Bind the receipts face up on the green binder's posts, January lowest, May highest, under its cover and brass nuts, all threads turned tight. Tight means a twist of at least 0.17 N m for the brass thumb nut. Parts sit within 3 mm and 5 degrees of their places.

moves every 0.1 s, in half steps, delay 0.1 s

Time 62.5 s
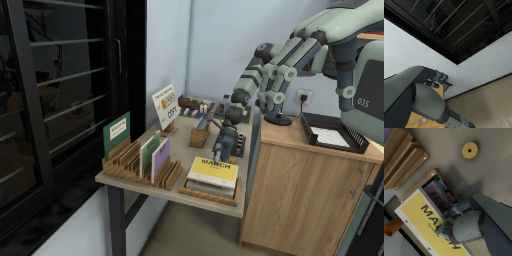C524 R530607428472519406495598521002t512531604i517546605m503545605r490545602e578523504 L533516316500600500599500515081t513510603i518411604m503411605r489410602e615469288

R502502498514500497500
R502500500508500496500
hold
R502498500
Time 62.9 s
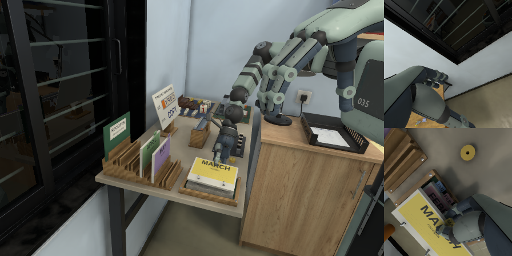C524 R530608427473528408498596529002t512531604i517546605m503546605r488546602e576522503 L533516316500600500599500515081t513510603i518411604m503411605r489410602e615469288

hold
Rt500520492i500488496m501495498r501498499
R502498500506500498500t502529485i499483492m501491496r501496499
R502500500510500497500t503532482i499481490m501491495
R500500500514502495500t503532482m501490495r501496498
